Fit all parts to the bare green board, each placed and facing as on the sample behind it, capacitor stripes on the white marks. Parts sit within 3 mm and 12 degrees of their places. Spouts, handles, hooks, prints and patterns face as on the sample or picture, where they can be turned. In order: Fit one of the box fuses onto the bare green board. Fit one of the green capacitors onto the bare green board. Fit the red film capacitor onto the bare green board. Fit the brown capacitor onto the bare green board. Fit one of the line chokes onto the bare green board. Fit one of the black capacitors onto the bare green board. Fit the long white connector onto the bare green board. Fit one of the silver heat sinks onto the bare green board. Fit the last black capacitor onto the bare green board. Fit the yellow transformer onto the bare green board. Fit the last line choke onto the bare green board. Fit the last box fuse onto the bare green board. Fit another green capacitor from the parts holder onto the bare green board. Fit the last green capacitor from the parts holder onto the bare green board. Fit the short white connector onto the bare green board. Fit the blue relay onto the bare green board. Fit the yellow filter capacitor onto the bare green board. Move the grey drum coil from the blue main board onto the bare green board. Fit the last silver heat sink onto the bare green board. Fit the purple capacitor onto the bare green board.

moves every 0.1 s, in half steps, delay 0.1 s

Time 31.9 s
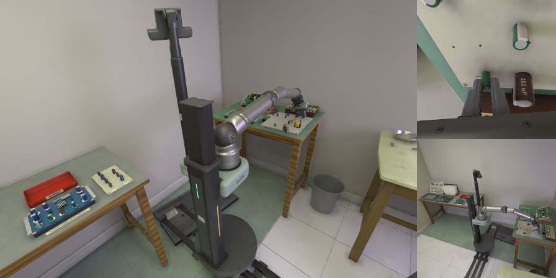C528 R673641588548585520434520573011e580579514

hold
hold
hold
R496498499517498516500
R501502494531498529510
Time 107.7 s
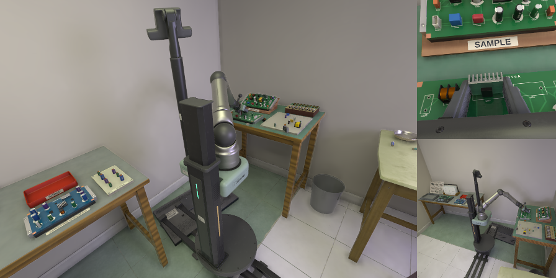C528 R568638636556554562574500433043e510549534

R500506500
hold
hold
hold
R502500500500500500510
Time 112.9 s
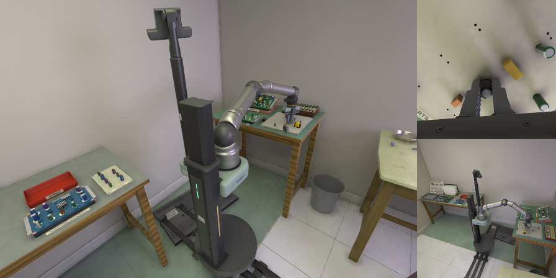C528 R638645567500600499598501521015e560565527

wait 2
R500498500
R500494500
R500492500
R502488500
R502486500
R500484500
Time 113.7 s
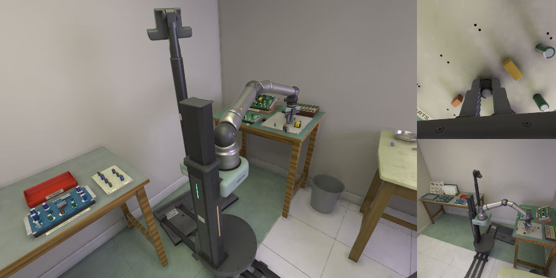C528 R638645567499600499598501521015e560565527

R500482500
hold
hold
hold
hold
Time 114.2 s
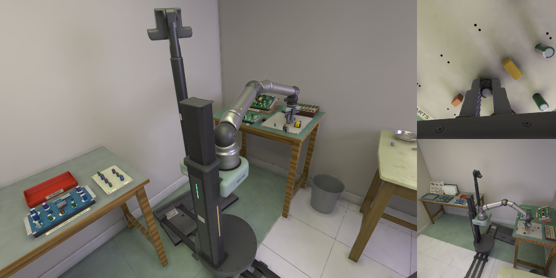C528 R638644567499600499598501520015e560565527

hold
R500486500502500492500
R496488499503500486500
R496488499503500482500
R494488499503500482500
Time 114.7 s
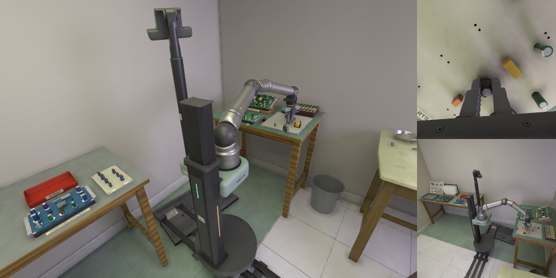C528 R637644567504600501598496520015e557562527

R492490500503500484500
R490490498501500484500
R490490498500500488500
hold
R490490500499498496500
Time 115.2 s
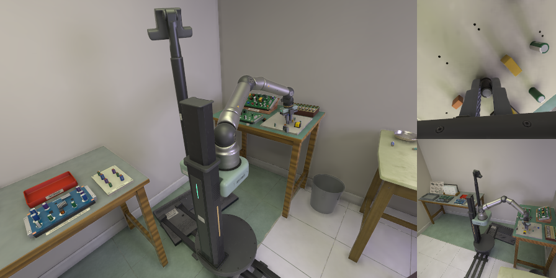C528 R637644567517599504597483519015e549557529

hold
hold
R490490500500500498500
hold
hold
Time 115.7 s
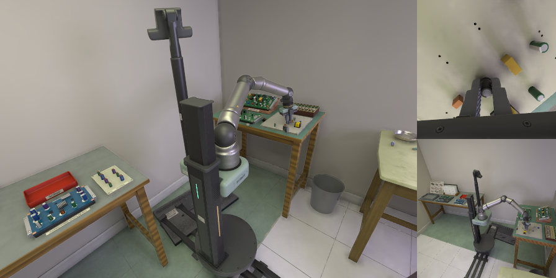C528 R637644567518598504596481519014e548556529

hold
R489488502
hold
hold
hold
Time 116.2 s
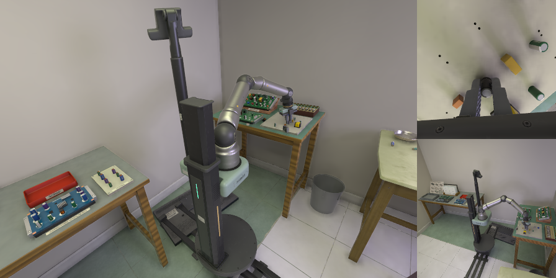C528 R637644567519598504596481519014e548556529

hold
hold
hold
R489488502
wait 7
R489488502
hold
hold
R491486502
hold
hold
hold
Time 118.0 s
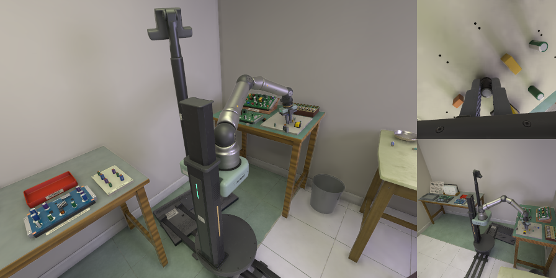C528 R637643567519598504596481519014e548556529

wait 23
R491488502
hold
hold
hold
hold
R491488502
R491486502
hold
hold
hold
hold
hold
hold
hold
hold
hold
hold
hold
hold
hold
hold
R491486502
hold
hold
hold
hold
R491486502
hold
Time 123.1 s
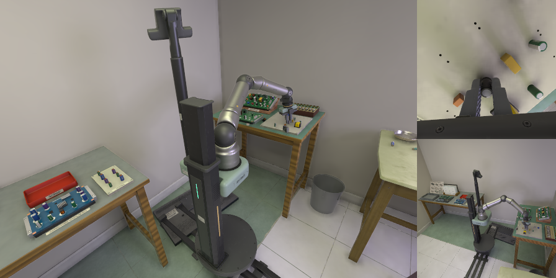C528 R637643567519598503596480519014e547556529

hold
hold
hold
hold
hold
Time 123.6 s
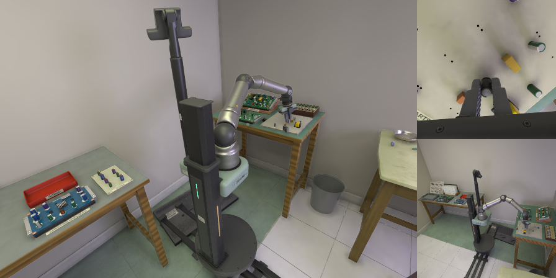C528 R636641567519598504596481520014e547555529

hold
hold
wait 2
R493484503500492500500
R484466507500482500500
R466450518498462502500
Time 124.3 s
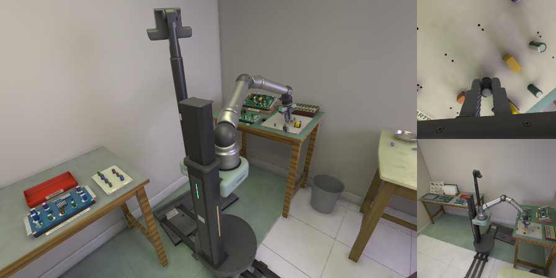C528 R636640567519598504596481522014e547554528

R450444527495442503500e474460485
R439454531495432503500
R435470532495428503500
R435486532493426503500
R435496532494424501500
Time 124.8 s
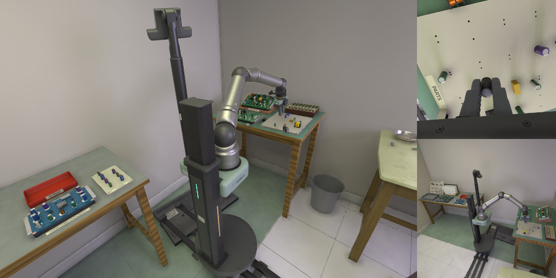C528 R622628574513599510571484569014e540543524

R434500534496424501500
R434500534496426499500
R436500534494426499500
R435500532494424499500
R435500532496424497500
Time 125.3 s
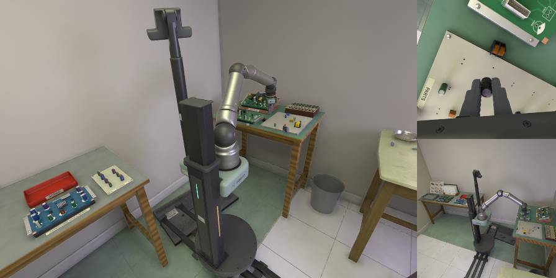C528 R603627584505599511506489599014e536538521

R434498534496426497500
R434500534496426497500
R435500532499424496500e481496502
R435500532499424496500e481498504
R434500534499426496500
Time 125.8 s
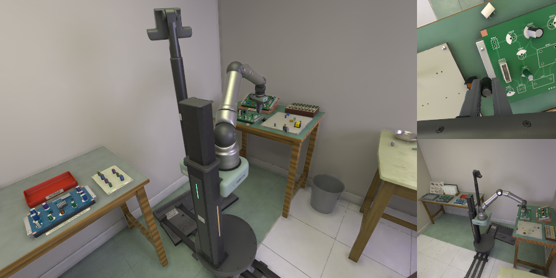C528 R585627593501599510437493577014e533536520

R436500534499426496500
R434500534501426494500
R435508532501426494500
R437514530503426496500
R441530529503432496500
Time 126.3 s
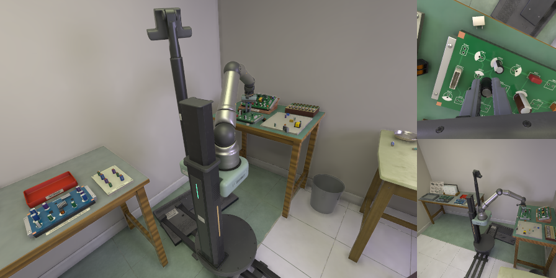C528 R566628602499600510401498516014e529536522

R450540525503444496500
R468538516502464498500
R486528507500484500500
R495514503500494500500
hold
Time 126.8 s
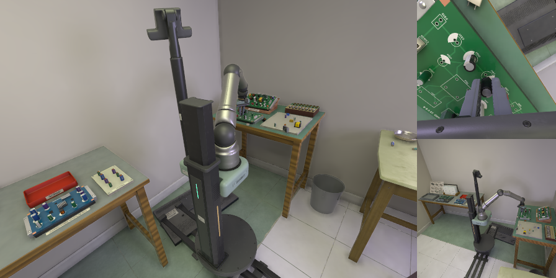C528 R555637608497599510404500472014e530540525

hold
R500506500500500500500
R500514500
R500516500
R502514500
